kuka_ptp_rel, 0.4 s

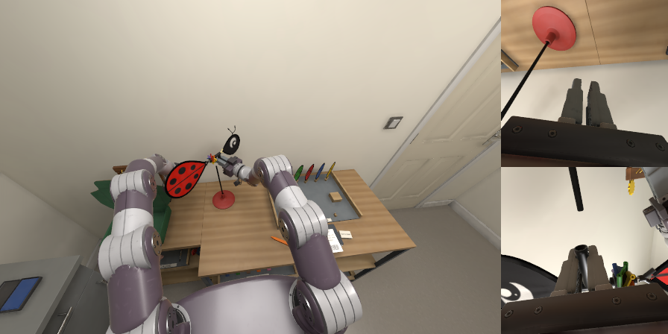R joints -9 59 12 77 -40 -65 19, 689 41 370, 72 70 1, -70 72 -1, 14. L joints 11 61 6 56 33 43 -60, 681 221 264, 37 -31 -88, 48 87 -11, 12. Torso joints 853. Base. Camera 26 -13 933, 71 -12 -69, -17 -99 0

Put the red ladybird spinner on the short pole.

R: PTP_REL {A1 -0.31, A2 6.02, A3 -1.75, A4 -6.56, A5 -3.23, A6 0.59, A7 3.31}
R: GRIP(0.0)
L: PTP_REL {A1 0.02, A2 -0.15, A3 0.08, A4 0.16, A5 0.08, A6 -0.08, A7 -0.12}
